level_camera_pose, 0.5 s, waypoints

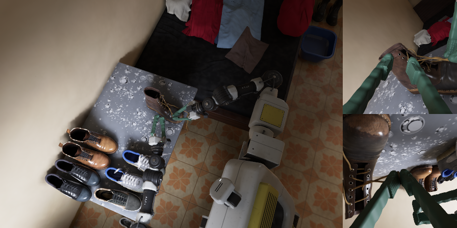R -29 1409 555, -79 61 -5, 6 0 -100, 2. L -118 1341 521, 3 0 100, 64 76 -2, 25. Camera 1540, -3 93 38, 100 4 0
R493852389421561495506500400002 L470835380503500600564576498025

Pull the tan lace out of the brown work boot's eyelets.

R495847391418557496506500400000 L475837384503500600564576498022
